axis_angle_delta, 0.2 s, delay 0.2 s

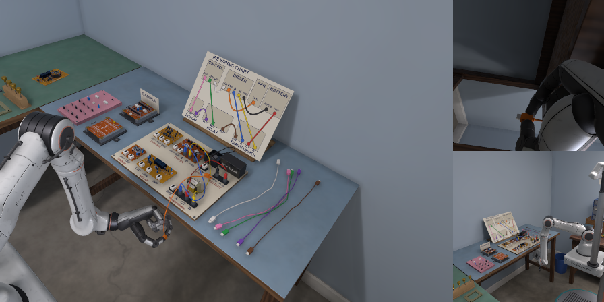R 584 -13 664, 20 -88 -43, 97 12 20, 0, tips 24 52 154, 26 80 156, 9 64 89, -14 59 80, -31 59 73. Base. Camera 133 -521 1719, 62 42 -66, 63 -77 11

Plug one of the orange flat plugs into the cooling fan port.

position: -6.2 0.3 2.6; rotation: 0.73 0.25 -0.64 2.4; gripper: 0.1; thumb: 0.1 1.3 -0.5; index: 0.3 -1.1 -0.6; middle: 0.0 0.1 0.0; ring: 0.0 0.1 -0.1; little: 0.1 0.0 0.0
base: 0.0 0.0 0.0
